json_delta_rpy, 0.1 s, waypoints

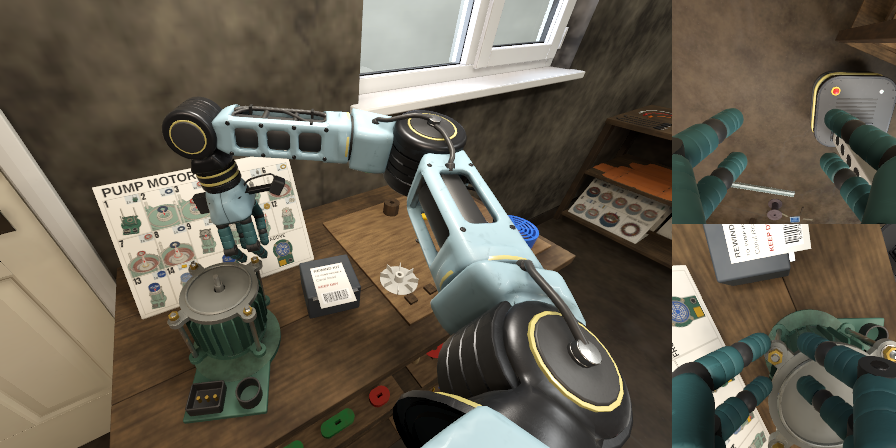R 479 -267 219, -12 -12 -99, -73 69 0, 18, tips 18 -17 131, 19 17 131, -19 17 131, -19 -17 131. L 303 400 241, 0 0 -100, 0 -100 0, 56, tips 19 36 131, 19 -36 131, -19 -37 131, -19 36 131. Base. Head -49 37. Camera 109 -65 574, 52 -60 -61, -76 -65 0

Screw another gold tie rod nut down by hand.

{"right": {"position": {"x": 7.5, "y": -11.0, "z": -2.4}, "rotation": {"roll": -0.4, "pitch": -0.1, "yaw": 35.0}, "grip": 0.15, "thumb": {"thumb_x": 0.0, "thumb_y": 0.6, "thumb_z": 0.0}, "index": {"index_x": 0.0, "index_y": -0.6, "index_z": -0.1}, "middle": {"middle_x": 0.0, "middle_y": 0.1, "middle_z": -0.1}, "ring": {"ring_x": 0.0, "ring_y": 0.2, "ring_z": 0.3}}, "left": {"position": {"x": 0.2, "y": -0.1, "z": -0.2}, "rotation": {"roll": -0.2, "pitch": 0.1, "yaw": 0.0}, "thumb": {"thumb_x": 0.0, "thumb_y": 0.1, "thumb_z": 0.0}, "index": {"index_x": 0.0, "index_y": -0.2, "index_z": 0.0}, "middle": {"middle_x": 0.0, "middle_y": -0.2, "middle_z": 0.0}, "ring": {"ring_x": 0.0, "ring_y": -0.2, "ring_z": 0.0}}, "base": {"forward": -0.1, "left": -0.2, "turn_left": 0.0}, "head": {"pan": 0.1, "tilt": 0.0}}
